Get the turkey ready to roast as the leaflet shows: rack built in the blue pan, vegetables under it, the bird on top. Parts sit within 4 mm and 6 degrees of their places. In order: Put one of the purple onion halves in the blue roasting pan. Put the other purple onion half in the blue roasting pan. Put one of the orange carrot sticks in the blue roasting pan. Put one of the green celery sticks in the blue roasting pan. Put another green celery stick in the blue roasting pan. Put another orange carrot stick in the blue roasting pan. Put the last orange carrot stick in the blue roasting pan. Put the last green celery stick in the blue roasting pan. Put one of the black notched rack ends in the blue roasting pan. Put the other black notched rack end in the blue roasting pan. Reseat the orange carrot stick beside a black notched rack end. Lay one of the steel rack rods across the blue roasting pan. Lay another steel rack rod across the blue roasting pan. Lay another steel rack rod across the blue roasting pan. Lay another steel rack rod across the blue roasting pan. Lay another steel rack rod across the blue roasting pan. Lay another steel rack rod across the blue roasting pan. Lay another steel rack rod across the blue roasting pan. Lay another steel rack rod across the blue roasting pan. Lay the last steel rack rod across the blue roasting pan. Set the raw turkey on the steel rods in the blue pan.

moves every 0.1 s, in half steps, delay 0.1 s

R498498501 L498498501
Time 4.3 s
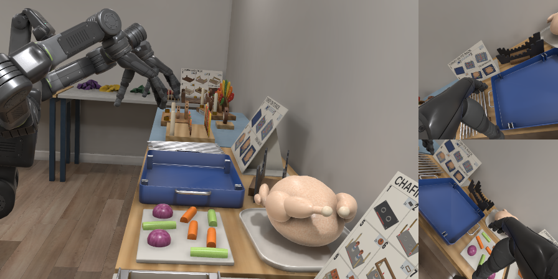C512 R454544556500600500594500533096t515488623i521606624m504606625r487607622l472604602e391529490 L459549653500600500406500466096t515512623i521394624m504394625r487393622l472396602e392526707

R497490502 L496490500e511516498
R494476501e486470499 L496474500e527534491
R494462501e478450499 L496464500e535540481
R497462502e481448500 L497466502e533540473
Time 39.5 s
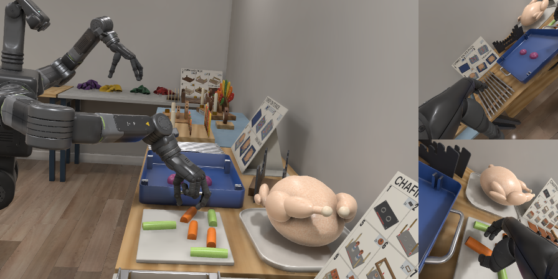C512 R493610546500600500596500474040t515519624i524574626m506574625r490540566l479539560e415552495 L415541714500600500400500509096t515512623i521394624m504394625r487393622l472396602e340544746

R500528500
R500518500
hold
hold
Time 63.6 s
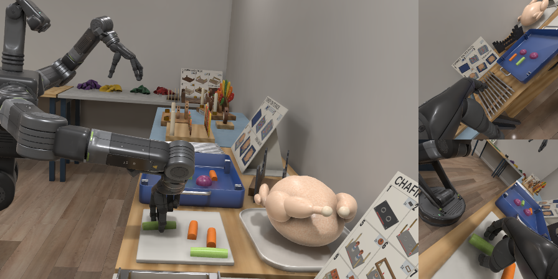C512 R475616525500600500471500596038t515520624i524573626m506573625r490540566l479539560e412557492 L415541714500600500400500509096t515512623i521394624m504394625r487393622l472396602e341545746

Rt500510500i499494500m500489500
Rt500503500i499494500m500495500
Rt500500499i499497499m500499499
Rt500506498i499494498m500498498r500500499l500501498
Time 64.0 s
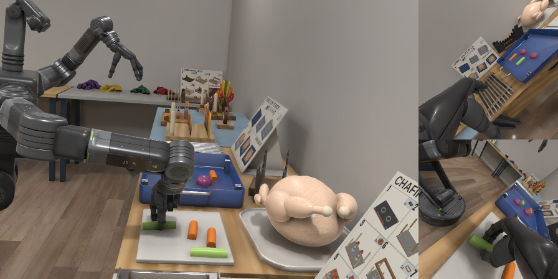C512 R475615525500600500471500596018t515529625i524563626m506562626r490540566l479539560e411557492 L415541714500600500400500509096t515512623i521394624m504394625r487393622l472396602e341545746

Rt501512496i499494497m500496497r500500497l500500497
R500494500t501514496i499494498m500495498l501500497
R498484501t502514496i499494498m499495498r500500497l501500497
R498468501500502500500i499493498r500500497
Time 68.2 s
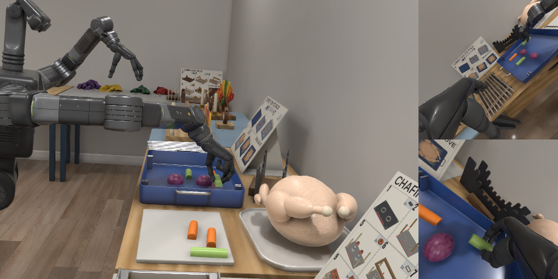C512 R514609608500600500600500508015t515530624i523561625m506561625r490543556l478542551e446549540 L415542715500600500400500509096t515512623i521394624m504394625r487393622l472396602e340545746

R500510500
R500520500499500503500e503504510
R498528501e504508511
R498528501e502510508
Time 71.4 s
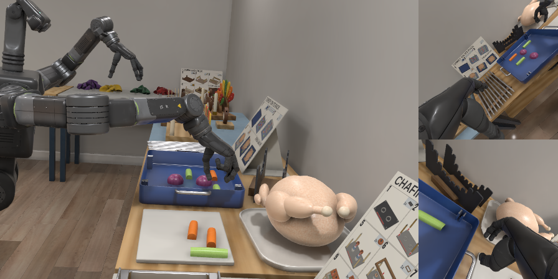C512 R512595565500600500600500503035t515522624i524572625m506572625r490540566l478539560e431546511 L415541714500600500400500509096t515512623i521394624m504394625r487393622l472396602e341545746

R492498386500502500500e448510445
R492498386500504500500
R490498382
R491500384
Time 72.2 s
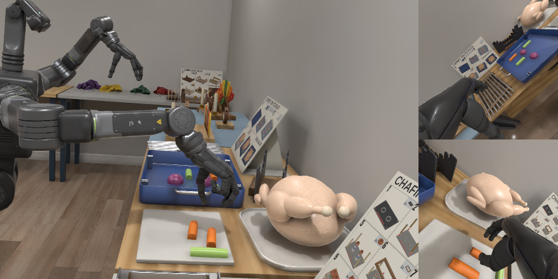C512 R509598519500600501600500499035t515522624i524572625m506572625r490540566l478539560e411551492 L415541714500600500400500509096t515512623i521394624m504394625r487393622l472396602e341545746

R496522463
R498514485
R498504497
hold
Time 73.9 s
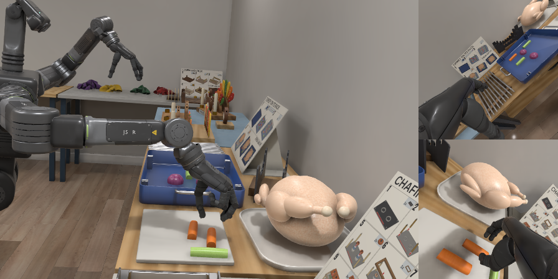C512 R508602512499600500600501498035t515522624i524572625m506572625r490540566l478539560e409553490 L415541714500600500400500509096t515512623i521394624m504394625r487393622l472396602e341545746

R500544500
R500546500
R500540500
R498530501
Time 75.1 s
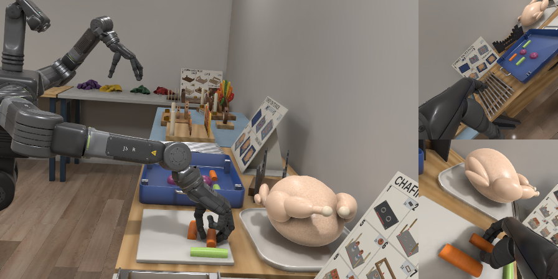C512 R508616512500600501600500498019t515529624i524563626m506564625r490540566l478539560e410555491 L415541714500600500400500509096t515512623i521394624m504394625r487393622l472396602e341545746

Rt501507498i499498499m500498499r500500498l501500498
Rt501513496i499495498m500496498r500500497
Rt501513496m500494498l501500497
R498496501t501513497i499493498m499493498r500500497
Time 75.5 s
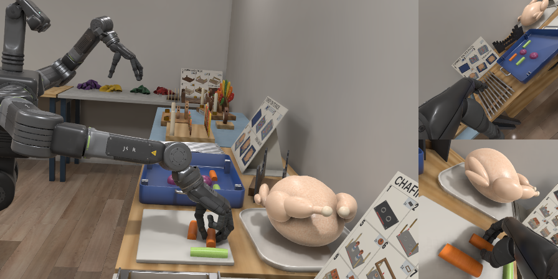C512 R508616512500600501600500498016t515531624i524562625m507563625r490540564l479539558e410555491 L415541714500600500400500509096t515512623i521394624m504394625r487393622l472396602e341545746

R498490501i499493498r500500497l501500497
R498480501
R499460503t501512496r500500497l500500498
R499442505l500500498
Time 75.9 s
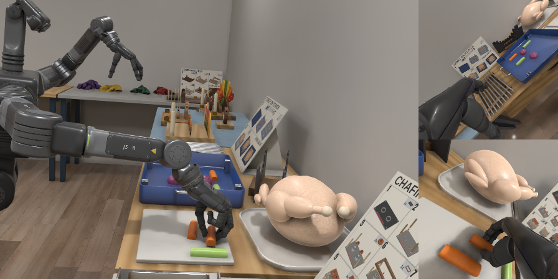C512 R508613512500600501600500498015t515531624i524562625m506562625r491540561l480539555e409555491 L415541714500600500400500509096t515512623i521394624m504394625r487393622l472396602e341545746

R494428520
R486426539500498500500m500494497r500501498l500501498e499486498
R479438566e502486499
R473456587e505488501
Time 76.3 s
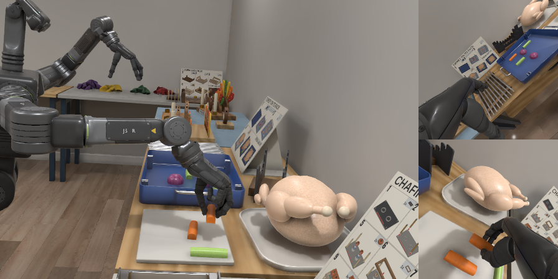C512 R507600517500600501600500499015t515531624i524562625m506562625r491540558l479540553e408553490 L415541714500600500400500509096t515512623i521394624m504394625r487393622l472396602e341545746

R468476601498498501500r499501499l500501499e511492507
R466486610e519490512
R465494612500498500500e526490517
R466498610r500501499l500501499e531488521
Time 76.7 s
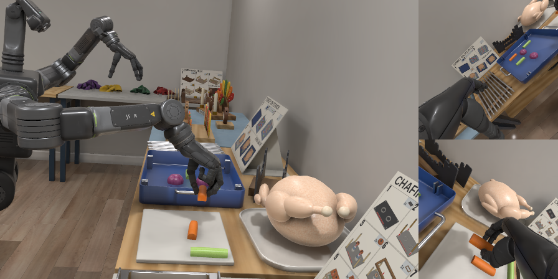C512 R500595538500600500600500500015t515531624i524562625m506562625r490541557l478541552e411551492 L415541714500600500400500509096t515512623i521394624m504394625r487393622l472396602e341545746

R466498610500498500500e535488528
R466498610500496500500e541486533
R464498611e546482538
R466498610
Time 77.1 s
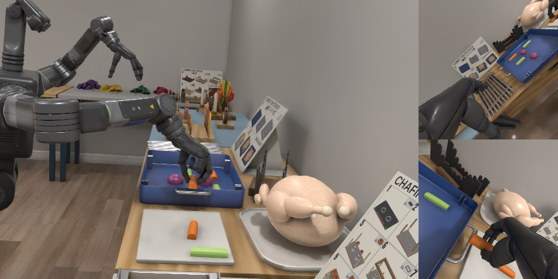C512 R493595561501600500600499502015t515531624i524562625m506562625r490542556l478542551e418548497 L415541714500600500400500509096t515512623i521394624m504394625r487393622l472396602e341545746

R466498610501498502500
R464498611
R465498608500498500500
R465498608500498500500e552480574
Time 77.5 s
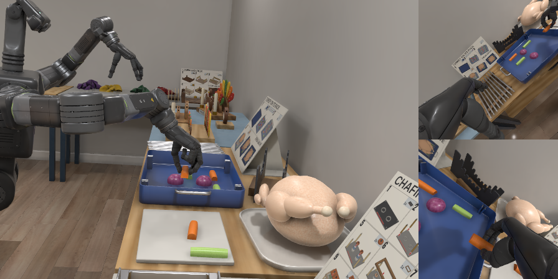C512 R486595584500600500600500503015t515531624i524562625m506562625r490542556l478542551e428545508 L415541714500600500400500509096t515512623i521394624m504394625r487393622l472396602e341545746

R465498608e550478582
R464496611502498499500e547482589
R465498608500496500500e543488593
R465496608e536484595
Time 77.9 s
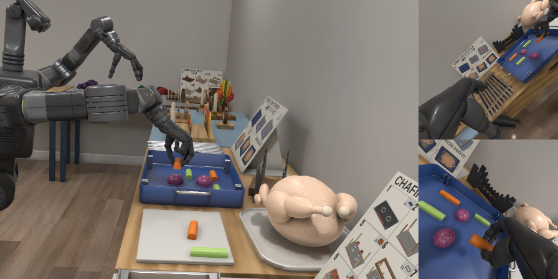C512 R479595606500600500600500504015t515531624i524562625m506562625r490542556l478542551e439541524 L415541715500600500400500509096t515512623i521394624m504394625r487393622l472396602e341545746

R465498608
R465500605502498499500
R467512600
R469528591t500512496r500501500e513510595
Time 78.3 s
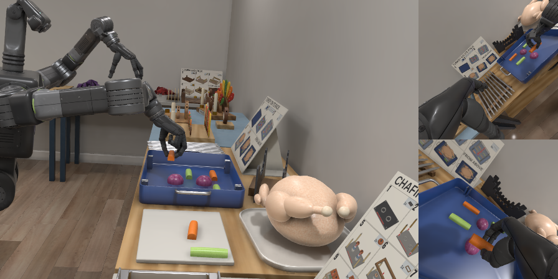C512 R472596629500600500600500506015t515531624i524562625m506562625r490542556l478542551e446539545 L415542715500600500400500509096t515512623i521394624m504394625r487393622l472396602e341545746

R473546582500498500500e509518588
R475556571e505528579
R482552551e503530559
R491532531
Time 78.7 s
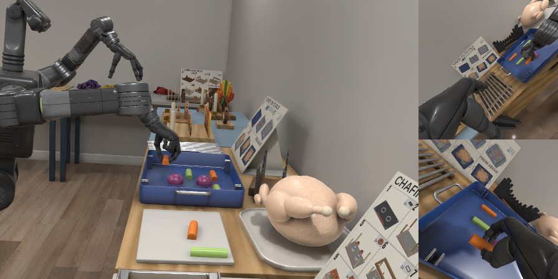C512 R467606646500600500600500507015t515531624i524562625m506562625r490543556l478542551e448543564 L415542715500600500400500509096t515512623i521394624m504394625r487393622l472396602e341545746

R494514513
hold
hold
hold
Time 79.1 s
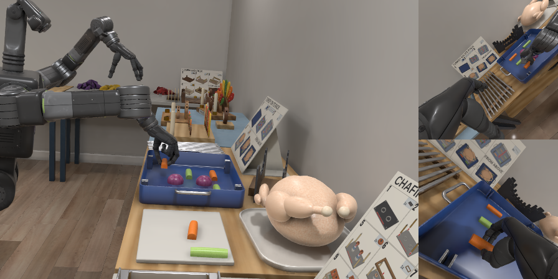C512 R466609649500600500600500507015t515531624i524562625m506562625r490543556l478542551e448546569 L415541715500600500400500509096t515512623i521394624m504394625r487393622l472396602e341545746

hold
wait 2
R500498493
hold
hold
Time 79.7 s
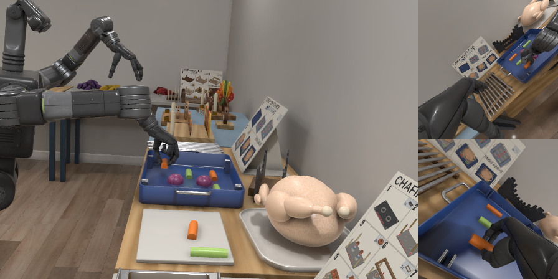C512 R466609648500600500600500507015t515531624i524562625m506562625r490543556l478542551e448546568 L415542715500600500400500509096t515512623i521394624m504394625r487393622l472396602e341545746

hold
R499506498
R499518498
R498530497
R498534497
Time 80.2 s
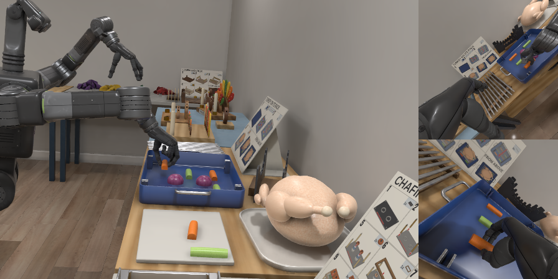C512 R466611648500600500600500507015t515531624i524562625m506562625r490543556l478542551e448547568 L415542715500600500400500509096t515512623i521394624m504394625r487393622l472396602e341545746

R499528498
R499516498t500509498i499495499m500496499
Rt500503499i500498499m500498499
Rt500499500i500501500m500501500
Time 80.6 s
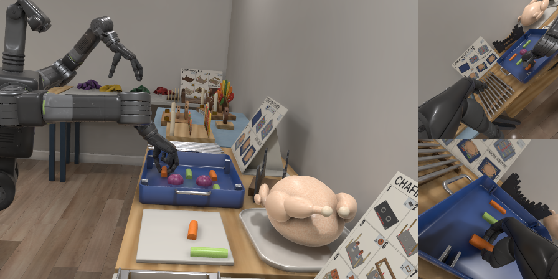C512 R466617648500600500600500507015t515531624i524562625m506562625r490543556l478542551e448551569 L415542715500600500400500509096t515512623i521394624m504394625r487393622l472396602e341545746

Rt500499500i500502500m500501500
Rt500499500i500502500m500502500
Rt500498500i500503500m500502500
Rt500494500i500506500m500506500r500499501l500499501
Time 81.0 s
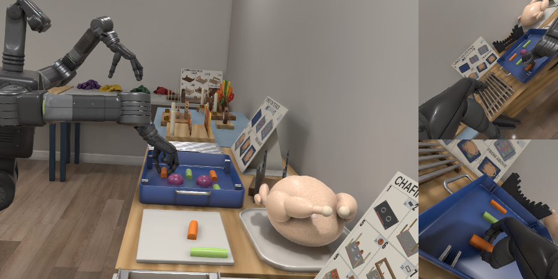C512 R466617648500600500600500507019t514529624i524563625m506564625r490543556l478542551e448551569 L415542715500600500400500509096t515512623i521394624m504394625r487393622l472396602e341545746

Ri500506500m500506500r500498504
Rl501498505
Ri500502500r500499507l500499503
Rl501499506
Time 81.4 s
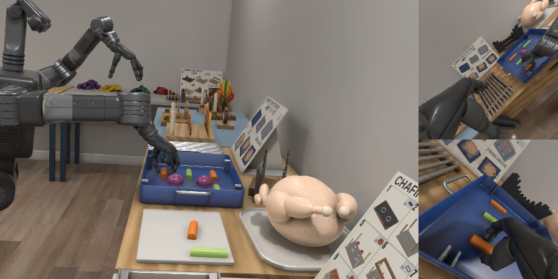C512 R466617648500600500600500507031t514524624i524569625m506570625r490541559l478541553e448551569 L415542715500600500400500509096t515512623i521394624m504394625r487393622l472396602e341545746

R499492498t501500500r500500504
R499480498r500500502l501499504
R499460498r500500502l500500502e498474497
R498440497l500500501e497462495
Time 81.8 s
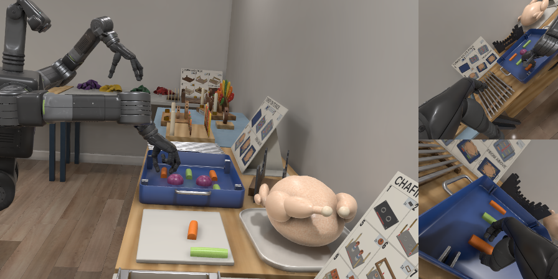C512 R466616648500600500600500507031t515523624i524570625m506570625r490541565l479539558e448550569 L415542715500600500400500509096t515512623i521394624m504394625r487393622l472396602e341545746

R498418497e495456496
R498404497e493450492
R499392498e490444492
R499390494
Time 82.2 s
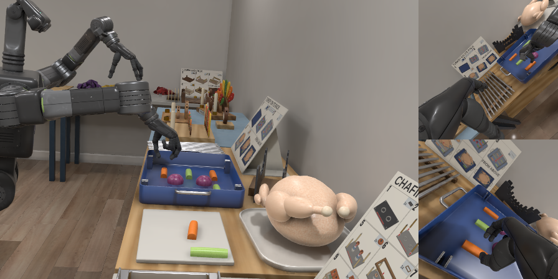C512 R466600648500600500600500507031t515523624i524570625m506570625r490541566l479539559e447541567 L415542715500600500400500509096t515512623i521394624m504394625r487393622l472396602e341545746

R502402480500498500500
R507416461500494500500
R513434433500488500500
R517450412500484500500e490486406
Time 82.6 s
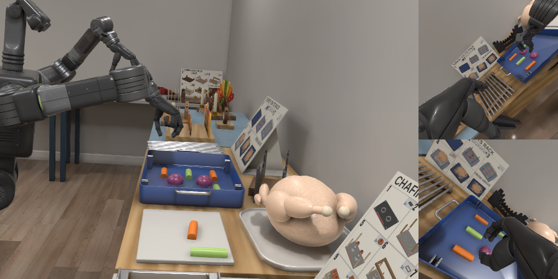C512 R467580644500600500600500509031t515523624i524570625m506570625r490541566l479539559e445532562 L415542715500600500400500509096t515512623i521394624m504394625r487393622l472396602e340545746

R521460399500484500500e483490391
R520462394500484500500
R520462397500482500500
R518466398498482501500
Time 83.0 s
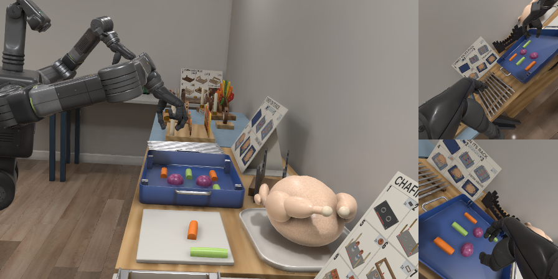C512 R471571625501600500598499520031t515523624i524570625m506570625r490541566l479539559e442530541 L415541714500600500400500509096t515512623i521394624m504394625r487393622l472396602e341545746

R520464397500482500500
R521464396501482502500
R519464400501484502500
R515468409500486500500e458510434
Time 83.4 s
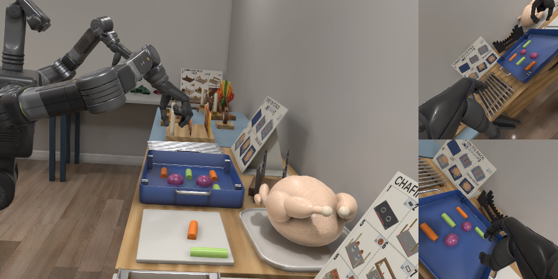C512 R476564604500600501595500533031t515523624i524570625m506570625r490541566l479539559e435534520 L415542715500600500400500509096t515512623i521394624m504394625r487393622l472396602e340545746

R511476433500488500500
R507484458498492501500
R504490479
hold
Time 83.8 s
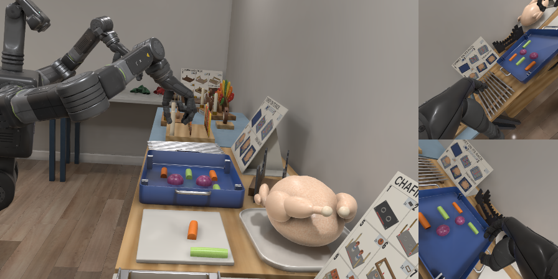C512 R478559590500600501591500541031t515523624i524570625m506570625r490541566l479539559e428536510 L415541714500600500400500509096t515512623i521394624m504394625r487393622l472396602e340545746

hold
hold
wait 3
R498500501
hold
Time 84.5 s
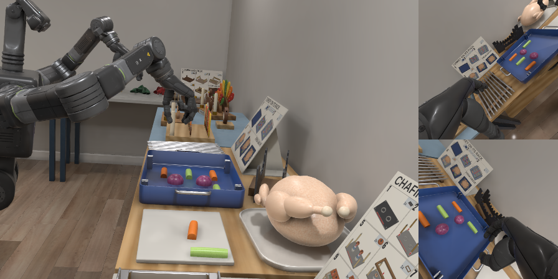C512 R479559589500600500591500541031t515523624i524570625m506570625r490541566l479539559e428536510 L415541714500600500400500509096t515512623i521394624m504394625r487393622l472396602e340545746

hold
hold
B503499496
B510496485
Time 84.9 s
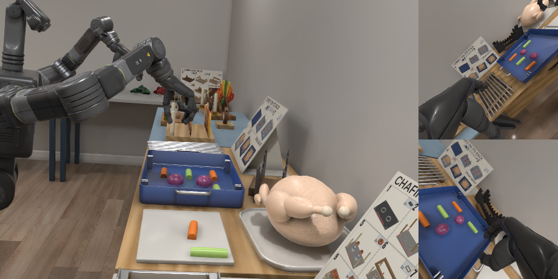C512 R479559589500600500591500541031t515523624i524570625m506570625r490541566l479539559e428536510 L415541714500600500400500509096t515512623i521394624m504394625r487393622l472396602e340545746

B520492469
B530488454
B538484443
B543481435
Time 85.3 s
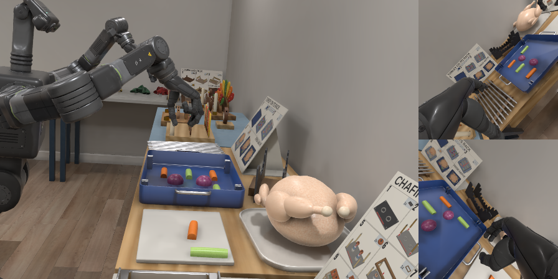C512 R485559574500600500595500531031t515523624i524570625m506570625r490541566l479539559e428536502 L435541706501600500402501519096t515512623i521394624m504394625r487393622l472396602e360545745

B545480430
B544481431
B541482436
B535485446
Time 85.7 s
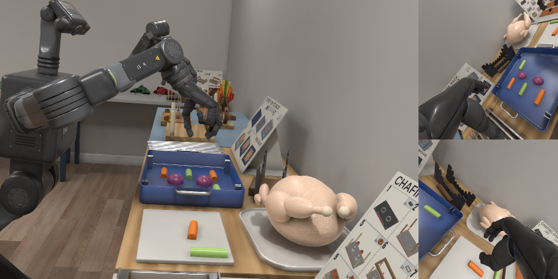C512 R497559543499600500599501511031t515523624i524570625m506570625r490541566l479539559e424536485 L475542681500600500408500539096t515512623i521394624m504394625r487393622l472396602e408545736

B527488458
B517493473
B507497488
R492494507499500498500
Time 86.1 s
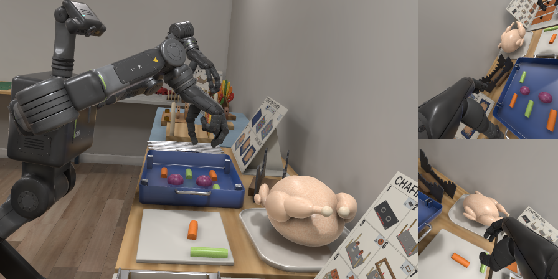C512 R499560524499600501600501499031t515523624i524570625m506570625r490541566l479539559e420536473 L493541664500600500413500549096t515512623i521394624m504394625r487393622l472396602e437545725

hold
hold
hold
hold
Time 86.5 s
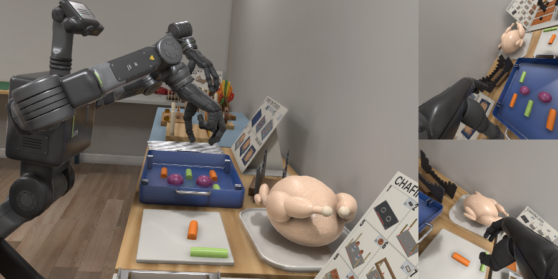C512 R498559525500600500600500500031t515523624i524570625m506570625r490541566l479539559e420536473 L492541666500600500413500549096t515512623i521394624m504394625r487393622l472396602e437545725

hold
hold
hold
R497514499t500496500i500504500m500504500
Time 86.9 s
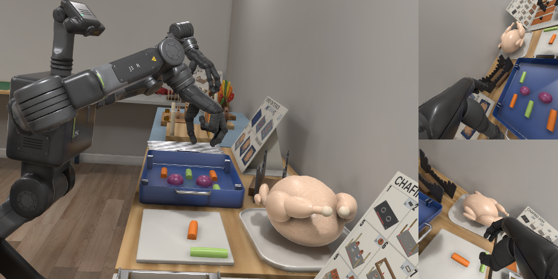C512 R499559525500600500600500500031t515523624i524570625m506570625r490541566l479539559e420536473 L492542665500600500413500549096t515512623i521394624m504394625r487393622l472396602e438545725

R496534498
R494566494
R492592491500502500500
R489610490
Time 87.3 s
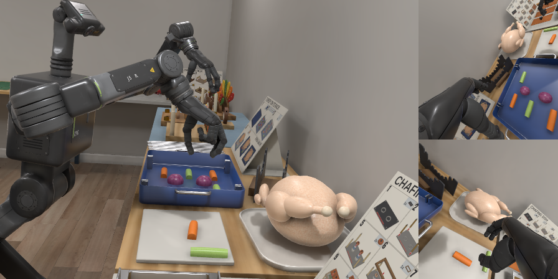C512 R498569524500600500600500499039t515520624i524574625m506574625r490541566l479539559e419539472 L492541665500600500413500549096t515512623i521394624m504394625r487393622l472396602e438545725

R490612492500502500500e480536486
R490612492e482532490
R492602491
R493578492501502497500
